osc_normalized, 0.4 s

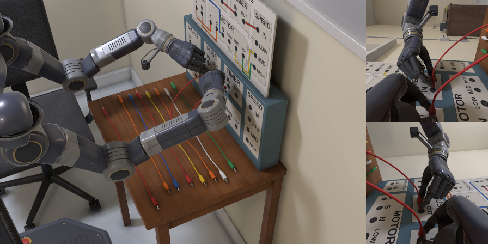R 675 -69 197, 72 38 -58, -16 91 38, 0, tips 16 36 124, 16 59 125, 6 45 62, -10 43 56, -22 42 51. L 674 29 196, 75 -38 -54, 18 91 -38, 0, tips 17 -37 124, 16 -59 126, 7 -45 63, -10 -44 56, -22 -42 51. Base. Camera 137 -1064 1120, 27 67 -69, 91 -41 -3

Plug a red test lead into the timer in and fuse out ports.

[0.030, -0.005, -0.010, 0.000, 0.000, 0.000, 1.00, 0.001, 0.034, -0.015, 0.008, -0.033, -0.016, 0.000, 0.000, 0.000, 0.000, 0.000, 0.000, 0.000, 0.000, 0.000, 0.029, 0.006, -0.012, 0.000, 0.000, 0.000, 0.99, 0.001, -0.019, -0.013, 0.005, 0.024, -0.012, 0.000, 0.000, 0.000, 0.000, 0.000, 0.000, 0.000, 0.000, 0.000, 0.000, 0.000, 0.000]
